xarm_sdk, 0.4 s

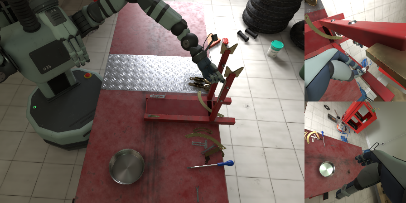R 447 11 535, 0 0 -100, 100 0 0, 81, tips 13 -10 103, 18 89 104, 3 90 105, -11 90 102. L 693 441 282, 98 -16 9, -13 -21 97, 0, tips 13 -34 104, 14 -46 106, 5 -37 56, -9 -35 50. Camera 919 -132 945, -42 37 -83, 67 74 0
right.set_servo_cartesian([447.4, 11.4, 534.8, -179.9, 0.1, 90.0])
right.set_gripper_position(850)
right.move_thumb(12.5, -10.3, 103.3)
right.move_index(17.8, 89.0, 104.3)
right.move_middle(3.3, 89.6, 105.3)
right.move_ring(-10.6, 89.9, 102.2)
left.set_servo_cartesian([693.3, 441.2, 281.8, 84.7, -13.4, 81.7])
left.set_gripper_position(0)
left.move_thumb(12.5, -34.5, 104.4)
left.move_index(13.6, -45.8, 105.6)
left.move_middle(5.3, -36.6, 56.0)
left.move_ring(-8.5, -34.9, 49.7)

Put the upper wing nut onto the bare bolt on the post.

right.set_servo_cartesian([447.1, 11.8, 535.0, -179.9, 0.1, 90.0])
left.set_servo_cartesian([696.4, 438.2, 281.6, 84.6, -13.3, 81.8])
left.move_thumb(14.4, -39.9, 102.5)
left.move_index(14.6, -39.1, 103.0)
left.move_middle(5.2, -36.6, 55.9)
left.move_ring(-8.5, -34.9, 49.6)
